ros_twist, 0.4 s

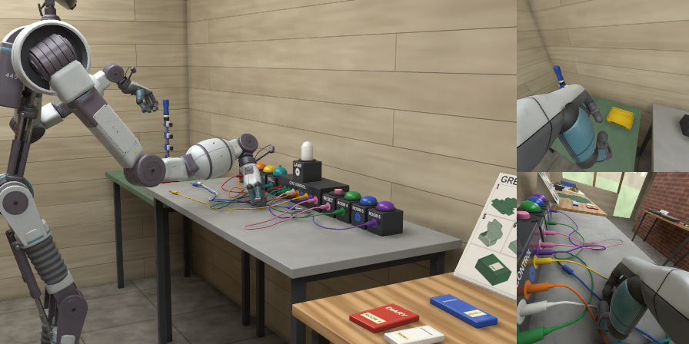R 750 -239 -1, 26 -14 -96, -59 -80 -5, 4, tips 26 40 132, 27 76 135, 8 54 93. L 593 555 301, 30 -36 -88, -76 -64 0, 10, tips 24 -37 133, 26 -80 135, 9 -54 93. Base. Camera -360 -2345 553, 45 87 -17, 89 -46 -1

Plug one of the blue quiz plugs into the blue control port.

right_twist: {linear: {x: 0.000, y: 0.000, z: -0.001}, angular: {x: 0.00, y: 0.00, z: 0.00}}
right_gripper: {position: 0.002}
right_thumb: {thumb_x: 0.000, thumb_y: -0.003, thumb_z: -0.003}
right_index: {index_x: 0.001, index_y: -0.019, index_z: 0.000}
right_middle: {middle_x: 0.000, middle_y: 0.000, middle_z: 0.000}
left_twist: {linear: {x: 0.000, y: 0.000, z: 0.000}, angular: {x: 0.00, y: 0.00, z: 0.00}}
left_gripper: {position: 0.010}
left_thumb: {thumb_x: 0.000, thumb_y: 0.000, thumb_z: 0.000}
left_index: {index_x: 0.000, index_y: 0.000, index_z: 0.000}
left_middle: {middle_x: 0.000, middle_y: 0.000, middle_z: 0.000}
cmd_vel: {linear: {x: 0.000, y: 0.000}, angular: {z: 0.000}}
